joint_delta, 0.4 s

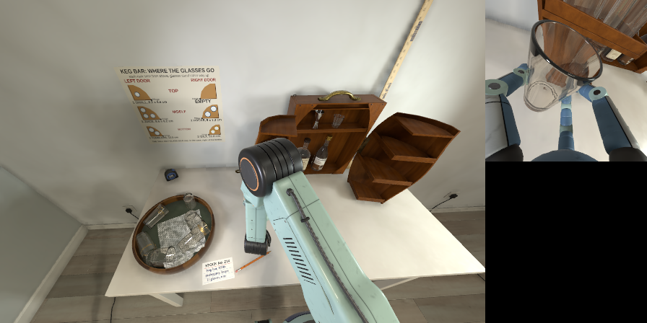R joints -26 51 132 38 -76 102, 498 98 107, 90 -20 -38, -27 -95 -14, 41, tips 0 -65 146, 7 6 147, -10 6 148. Torso joints 306. Base. Head -3 43. Camera 53 206 784, 73 -4 -68, -5 -100 0

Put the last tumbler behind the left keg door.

R594535512374425453485t500517501i492489494m508486493 B500500500
